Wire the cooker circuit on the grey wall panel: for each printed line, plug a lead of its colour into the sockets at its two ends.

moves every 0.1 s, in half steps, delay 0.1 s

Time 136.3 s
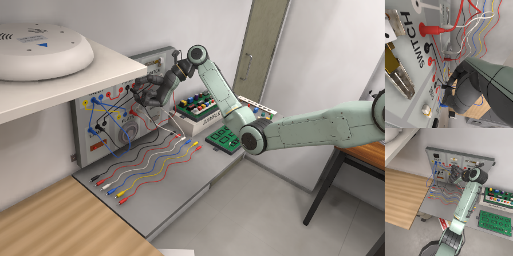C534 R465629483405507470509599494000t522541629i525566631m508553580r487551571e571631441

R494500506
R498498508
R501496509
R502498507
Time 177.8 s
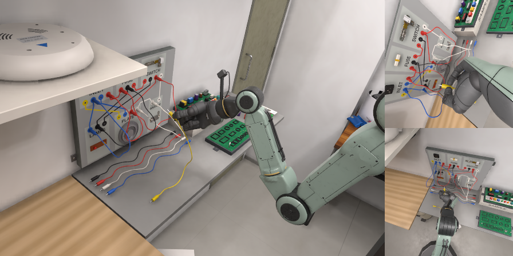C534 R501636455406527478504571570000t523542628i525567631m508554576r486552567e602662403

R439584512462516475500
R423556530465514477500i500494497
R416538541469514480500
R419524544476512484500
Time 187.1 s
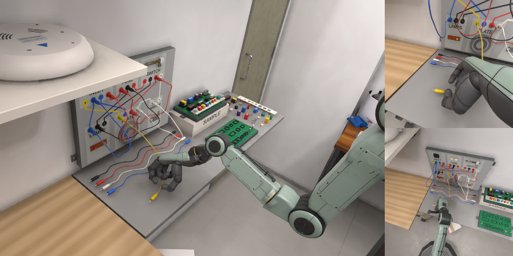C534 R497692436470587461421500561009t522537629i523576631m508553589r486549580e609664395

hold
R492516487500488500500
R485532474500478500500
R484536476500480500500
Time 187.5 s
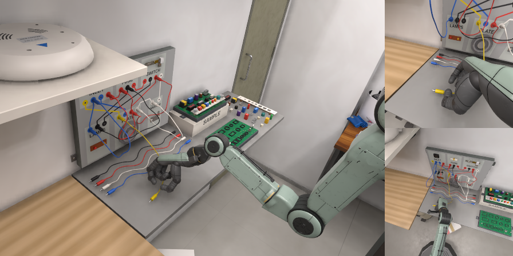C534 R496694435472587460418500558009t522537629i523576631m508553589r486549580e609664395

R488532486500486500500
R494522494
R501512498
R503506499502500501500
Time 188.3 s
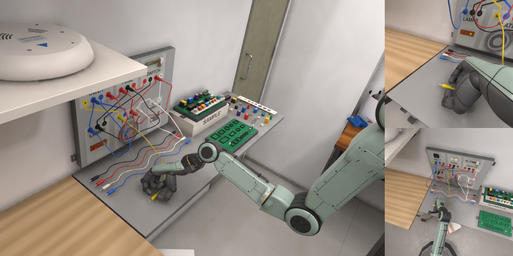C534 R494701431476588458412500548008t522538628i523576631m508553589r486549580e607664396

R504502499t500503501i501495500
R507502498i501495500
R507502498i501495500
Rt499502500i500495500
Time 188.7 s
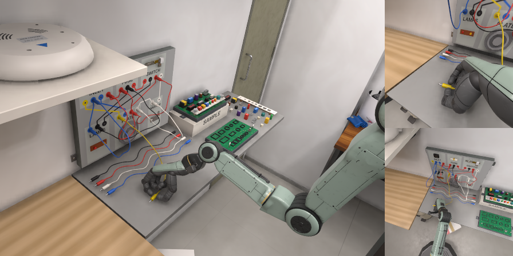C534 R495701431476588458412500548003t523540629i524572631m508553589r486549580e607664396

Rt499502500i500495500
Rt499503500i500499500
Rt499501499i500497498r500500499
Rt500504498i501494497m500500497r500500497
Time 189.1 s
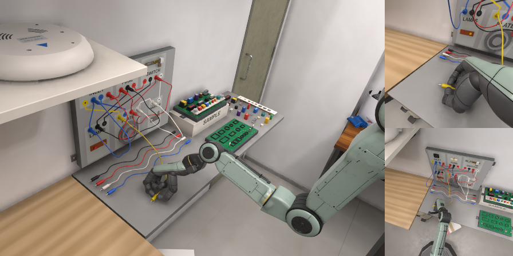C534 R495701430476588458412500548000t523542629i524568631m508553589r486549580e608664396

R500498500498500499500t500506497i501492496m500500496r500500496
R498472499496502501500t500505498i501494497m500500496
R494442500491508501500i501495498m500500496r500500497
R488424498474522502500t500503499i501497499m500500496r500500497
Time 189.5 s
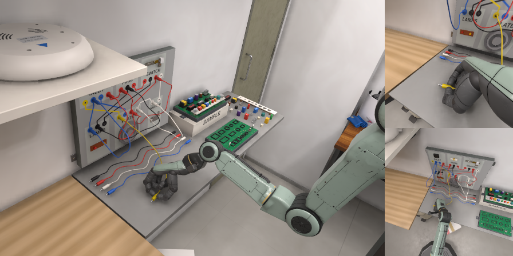C534 R495699430476587457413500549000t523542628i525567630m508553585r486549576e607664396

R482420497459534504500t500502499m500500496r500500497
R478420497451538503500t500503499m500500497r500501497
R477420495448538505500i500496498m500500498r500501497
R475418492448538505500t500504498m500500498r500501497
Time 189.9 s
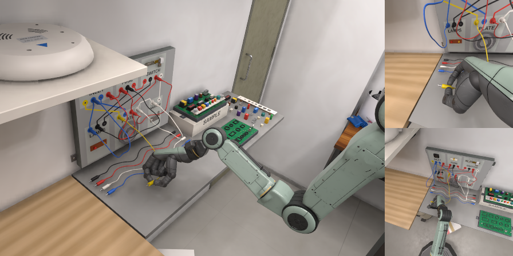C534 R491681429463572442426515566000t522542629i525567631m508553580r486549573e605663398

R475416492447538502500t501505498i501495498m500501497r500501497
R477418493445536502500i501494497
R478418491445536502500t501506497m500501498r500501498
R476418490446536500500
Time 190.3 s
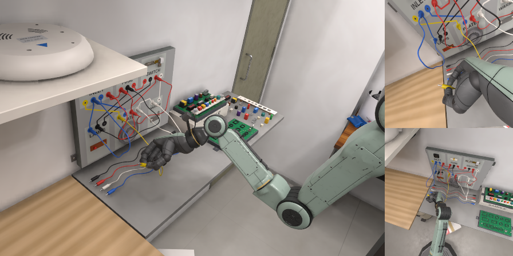C534 R485661427443545431447543573000t522542629i525566631m508554577r486551569e601662400

R473422492444534497500i501494497m500500499r500501499
R467430498445534495500
R460440506444532493500
R453452517445530489500
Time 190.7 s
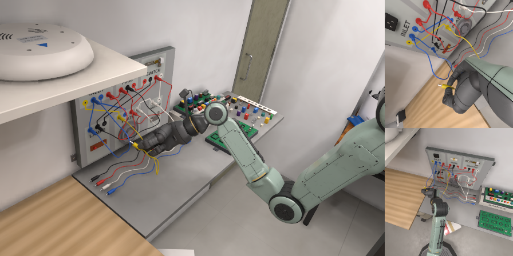C534 R478643425425519436467573560000t522542629i525566631m508554576r486552567e594659403

R446464525444530485500
R440472529445530481500
R437476535448530479500
R436478537448532477500
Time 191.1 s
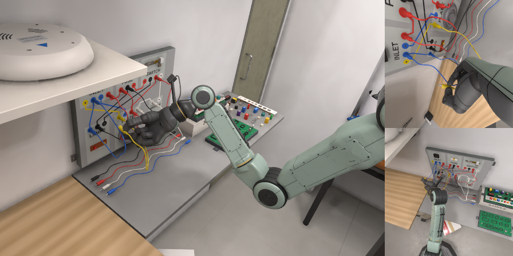C534 R465633430413504451489595528000t522542629i525566631m508554576r486552567e581653410

R436480538453530477500
R436486543469520484500
R439492546483510493500
R446496544
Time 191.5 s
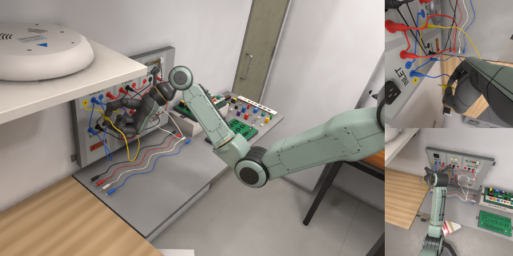C534 R450629439405506468507600496000t522542629i525566631m508554576r486552567e566641418

R456498539
R473500527
R487500515
R494500505t500506498
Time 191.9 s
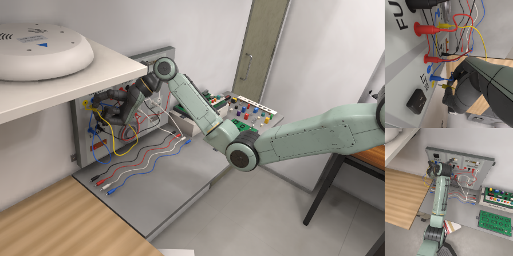C534 R440629447405506469508599493000t522542629i525566631m508554576r486552567e559632423

Rt500504499i500496499
Rt500503499i500497499m500499502r500499502
R502500501m500499503r500499503
Rt501504498i501496498m500499503r500499503
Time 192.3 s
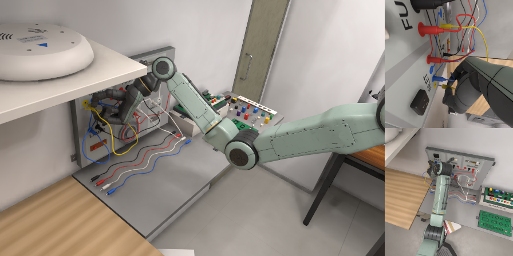C534 R439629448405506470508599493000t522542629i525567631m508554576r486552568e558632424

Rm500500503
hold
hold
R496500501
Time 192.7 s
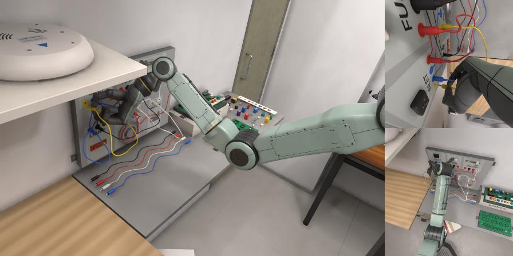C534 R439629448405506470508599493000t522542629i525567631m508553580r486551571e558632424

R492500504
R492500506
R492500506
R496500507
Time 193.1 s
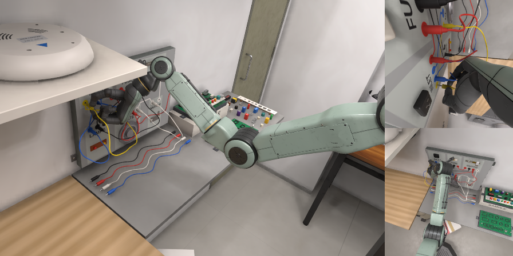C534 R437629449405506470508599493000t522542629i525567631m508553581r486551571e558631424

R501498509
R504498508
hold
hold
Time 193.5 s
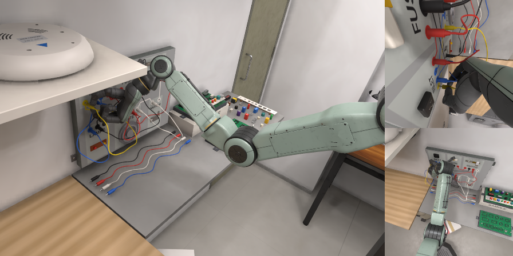C534 R437629450405506470508599493000t522542629i525567631m508553581r486551571e557630425

hold
hold
R497500501t501505498r500499501
Ri501495497m500500499r500500499
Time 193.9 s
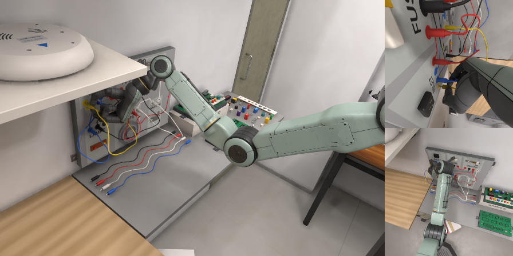C534 R437629450405506470508599493000t522542629i525567631m508553581r486551571e557630425

R497500503m500500497
Rt501506497i501494496r500501497
R497500503t501507497i501493496m500501497
R497500503t501508497i501492496r500501498
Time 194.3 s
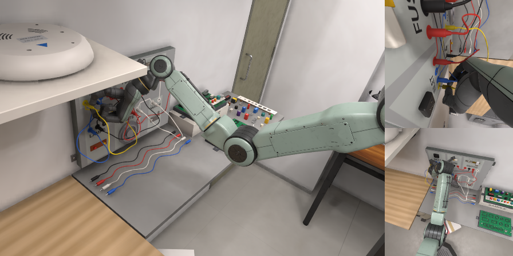C534 R437629450405506470508599493000t522542629i525567631m508553578r486551569e557629425

R496500505t502509496i502491495
R494500506t502510496i502490495
R492500506t502511495i502489494
R492500506m500500499
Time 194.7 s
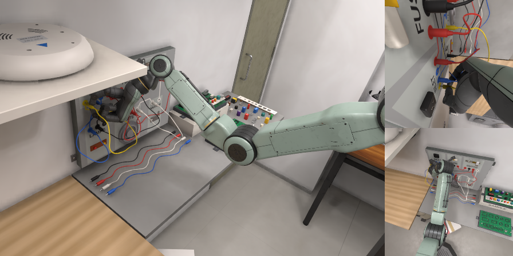C534 R436628451405506470508599493000t521543629i525567631m508554576r486552568e557629425

R494502506
hold
hold
hold
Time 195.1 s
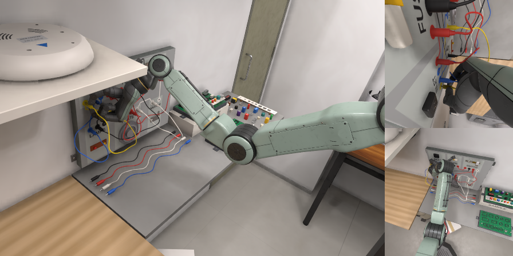C534 R436628451405506470508599493000t521543628i524567632m508554576r486552568e556628425

hold
hold
R496502505t503516492i503484490m500500501r500500501
Rt505524486i505477484
R494500506t505525485i505476482
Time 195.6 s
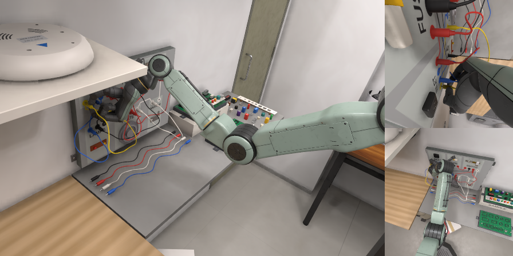C534 R436628451405506470508599493000t521543628i525567632m508554576r486552568e556628426

R493500508i504475482r500500499
R491500508i505475482
R489500509m500500499
R488502511
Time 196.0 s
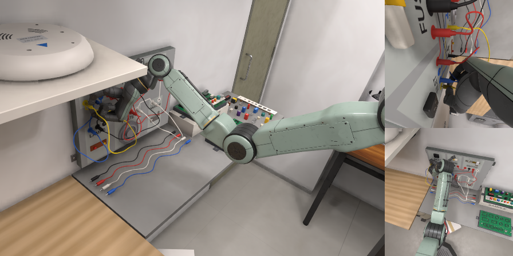C534 R435628451405506470508599493000t520544628i525567632m508554576r486552568e556628426

R488502513
R485502514
R483502515
R483502515
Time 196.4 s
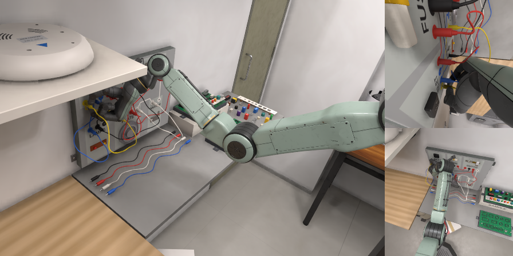C534 R435628452405506470508599493000t519544628i524567632m508554576r486552567e555627426

R482502517
hold
R488502513
R496502505501500498500
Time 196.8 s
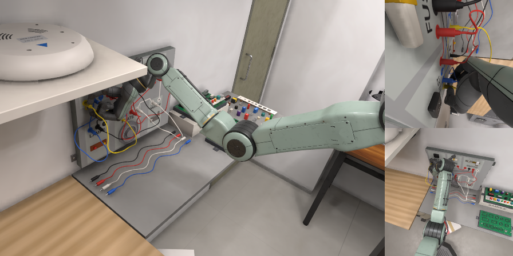C534 R434628453405506470508599493000t518544628i524567632m508554576r486552567e555626427

R499502504
hold
hold
hold
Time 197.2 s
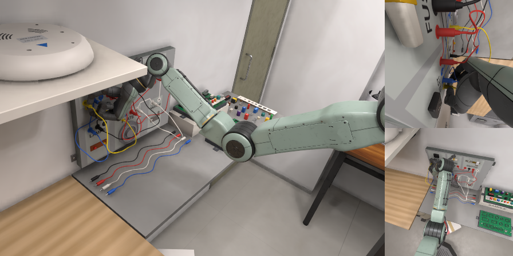C534 R434628452405506470509599493000t519544628i525567632m508554576r486552567e555627426

R498502506500500500500
hold
hold
hold
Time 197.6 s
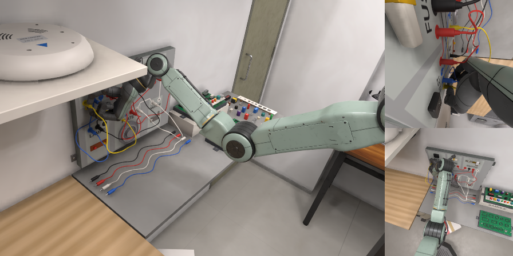C534 R434628452405506471508599493000t519544628i525567632m508554576r486552567e555627426

R493502508
R491502510
R488502513
R485502514
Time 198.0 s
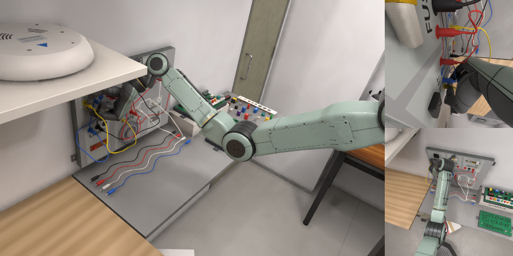C534 R434628453405506470508599493000t518544628i525567632m508554576r486552567e555626426

R483502515
R482502517
hold
hold
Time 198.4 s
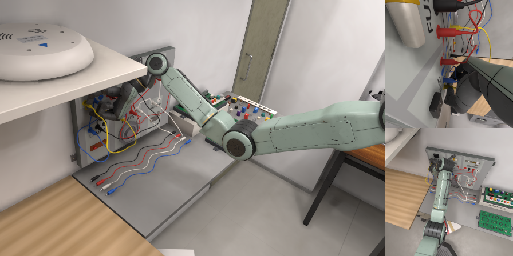C534 R434628453405506470509599493000t518544628i524567632m508554576r486552567e554626427

R488504511
R494504506
hold
hold
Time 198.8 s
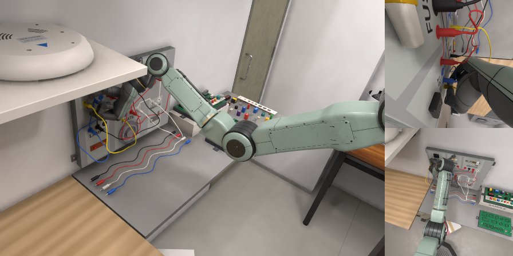C534 R434628453405506471508599493000t518544628i525567632m508554576r486552567e555626426

hold
R497502510t507521488i505478484m500499502r500500501
R501502511t505509495i502491492m500499506r500498505
R519502514t504496500i500505497m500500509r501496509
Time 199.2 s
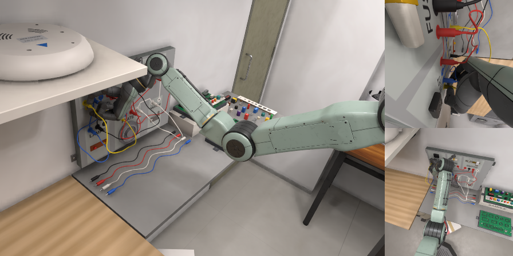C534 R434628453405506471508599493000t518544628i524567632m508554576r486552567e555626426

R542500520502498501500t504492501i499509499m500499510r501497509
R576498518509494505500t503492501i499509500m500499508r500500507
R599498506518490508500t501495501i499506501m500499506r500500504
R593500477533484515500t500499500m500500503r500500502
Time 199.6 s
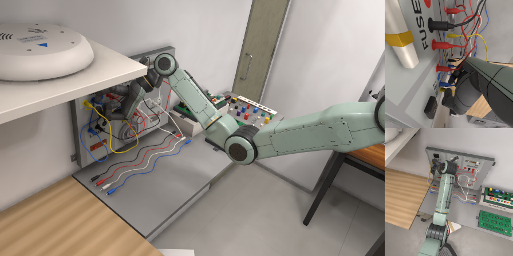C534 R442628456405506469507600497008t523537629i524575631m508552588r487548578e560632427

R578502451548478521500m500500501
R573506441556476522500i500499500m500500499
R574506437560476521500
R577504436562476522500
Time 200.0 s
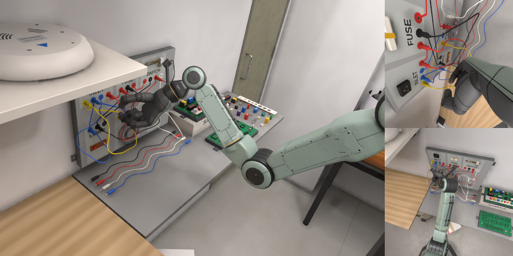C534 R462628448409505458492595529010t523536629i523577631m508552590r487548580e575647418

R581504437563476520500
R578504439562478517500
R572510439562478515500
R550536449563474507500
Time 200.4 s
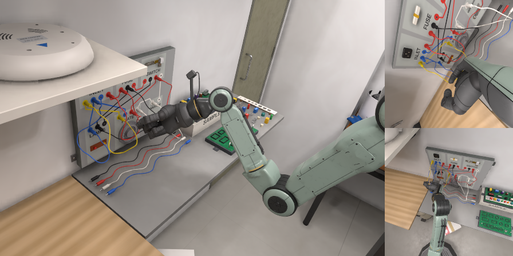C534 R479630434416515447470569566009t523536629i523576631m508552590r487548580e593659405

R525568462560472496500
R504594474559468487500
R490610484556466482500
R483614486553466479500
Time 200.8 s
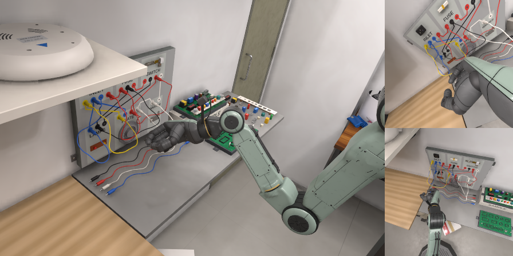C534 R487644425429541443453533582009t523536629i523576631m508552590r487548580e605663396

R482612484553464479500
R485608483553462479500
R483606486551462478500
R465594506541468482500
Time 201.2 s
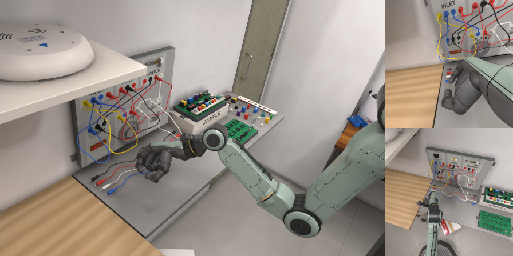C534 R484671421454573450433509574009t523536629i523576631m508552590r487548580e605663394

R442580530527476488500
R430556549514488494500
R429534557
R440514552
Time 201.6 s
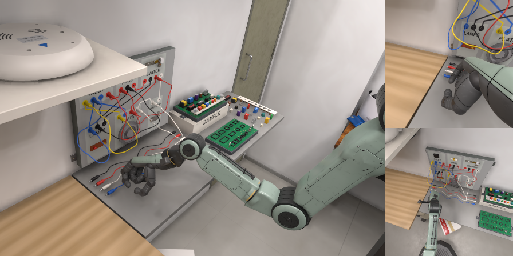C534 R474690427470587461421500561009t523536629i523576631m508552590r487548580e594660399

R451504541
R466498529
R480496517
R491498508
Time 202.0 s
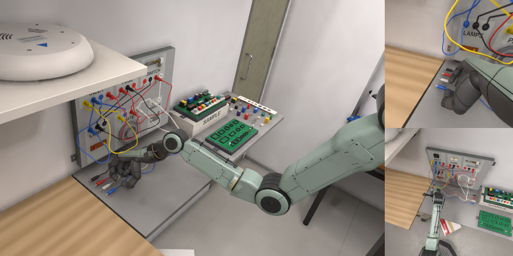C534 R462692435470587461421500561009t523536629i523576631m508552590r487548580e583655405

hold
hold
hold
R493512489508500507500
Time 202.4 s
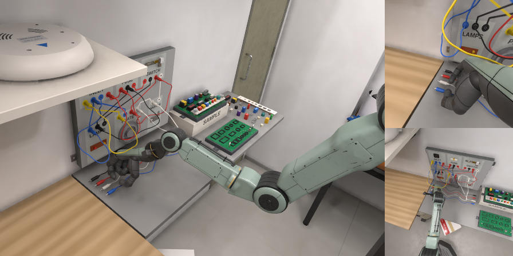C534 R461692436470587461421500561009t523536629i523576631m508552590r487548580e582654405

R488526479514500515500
R491534476512500514500
R495530482507500511500
R504522487503500503500
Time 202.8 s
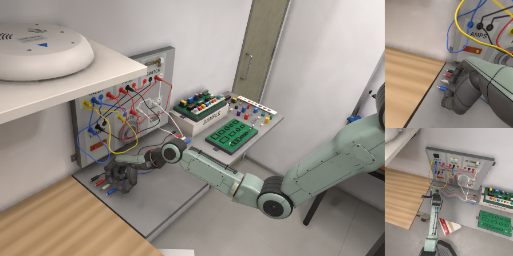C534 R459697433463587468421489561009t523536629i523576631m508552590r487548580e585656402

R512510489499500497500
R514504488494500494500
R514504490492500491500
R511504491492500491500
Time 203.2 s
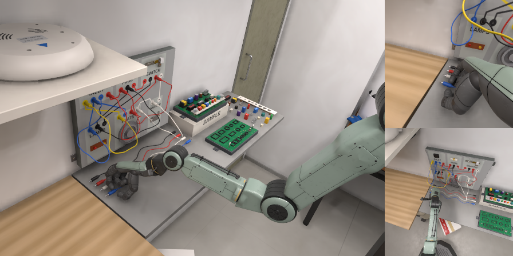C534 R461700430464587467421490561009t523536629i523576631m508552590r487548580e587658400

R508504494492500491500
R506504495494500492500
R506502495495500494500
R503502497
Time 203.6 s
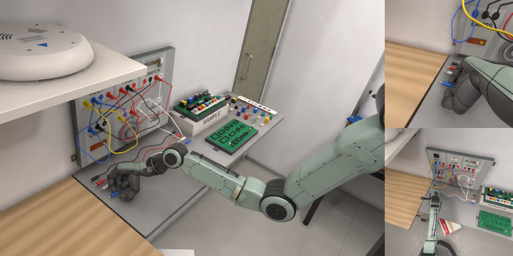C534 R463701429469587463421498561009t523537628i523576631m508552590r487548580e586657401

hold
Rt499499501
hold
Rt499500501i500498500
R496502501t500504500i501495500
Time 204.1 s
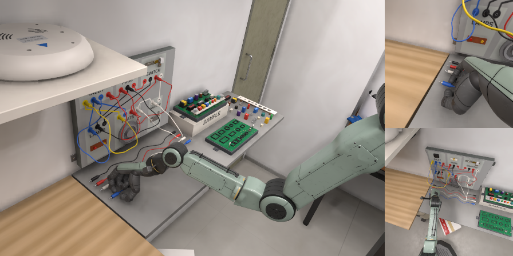C534 R464701428470587462421500561008t523537629i523576631m508552590r487548580e586657401

R493502502i501495500
Ri501495500
Ri500495500
Rt499501500i500495500
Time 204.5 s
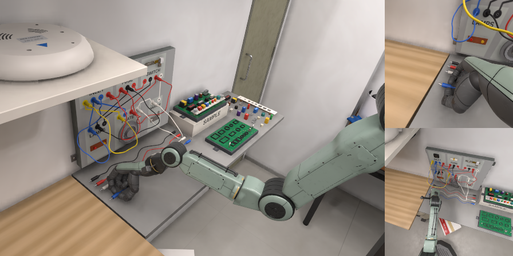C534 R463701429470587462421500561003t523540628i524571631m508552590r487548580e585657401

Rt499503500i500495500
Rt499499500i500499499
Rt500502499i501498498m500500499r500500499
R501500498t500504498i501495497m500499496r500500496
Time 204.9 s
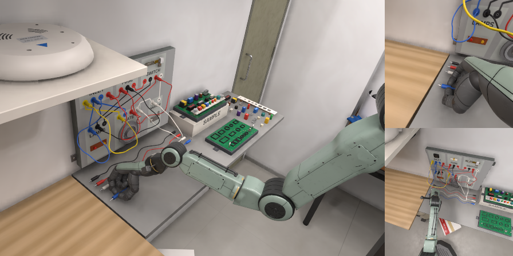C534 R463701429470587462421500561000t523541629i524567631m508552590r487548580e585657401

R515486486t500506498i501494497
R534466473m500500496r500500496
R549444465499502502500t501505499i501496499m500500496r500500497
R555424465498506506500t501505498i501495498m500500496r500500497
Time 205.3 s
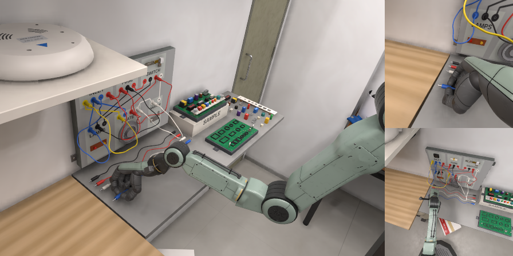C534 R466698426470587462421500561000t522542628i525566630m508551586r487548576e589659399

R547402483494512513500t501506497m500500496r500500497
R536384507490518518500m500500496r500501497
R528374519487520521500t501507497i501494497m500500496r500501497
R525374520486520523500r500501497
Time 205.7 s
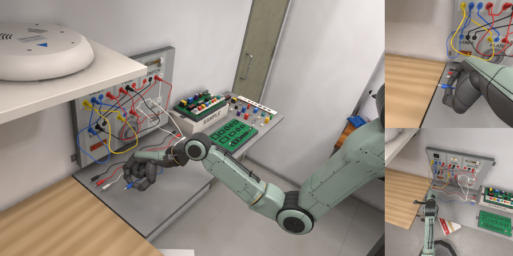C534 R476676423458583462428495569000t523542628i525566631m508552580r487549572e599662395

R525374520486520525500m500501498r500501498
R526374519488518526500
R525374520486516525500m500502499r499502499
R523374522484514524500
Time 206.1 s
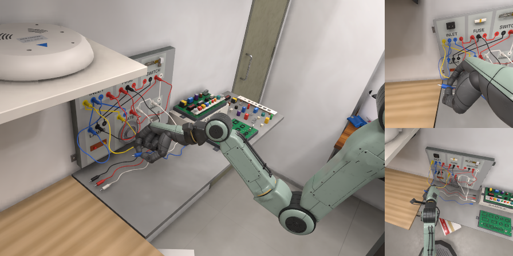C534 R481648427439569463441490580000t523542629i525566631m508552577r487550569e601663396

R521374521483510526500
R519374521481508526500
R519376521482506524500
R517376520484504524500
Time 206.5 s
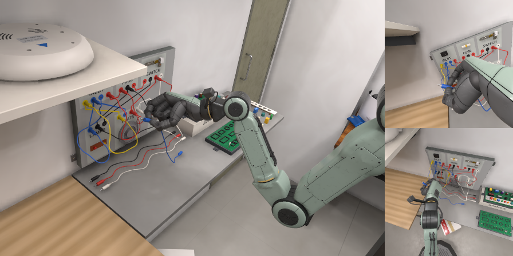C534 R485619432424551461450491586000t523542629i525566631m508554576r486552568e596660401

R517376520484502524500
R518378522485502522500
R524396531481506519500
R530422539475512513500
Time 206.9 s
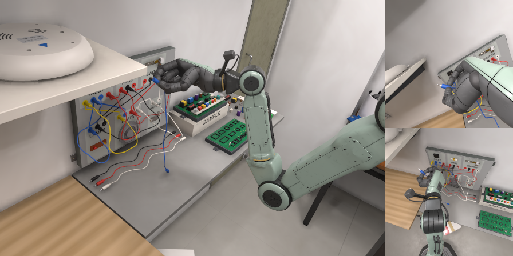C534 R489591436415532458454494588000t523542629i525566631m508554576r486552568e586655411

R536496547468520501500
R540570552461528490500
R542606553461532485500
R540612552461534484500
